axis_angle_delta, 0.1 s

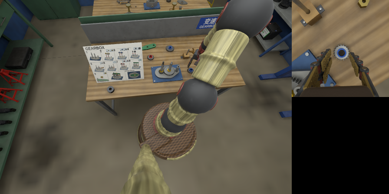R 342 -475 79, 10 -15 -98, -83 -55 0, 50. Camera 24 160 842, 32 -17 -93, -47 -88 0

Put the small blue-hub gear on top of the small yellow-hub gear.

position: -0.1 -0.2 -1.4
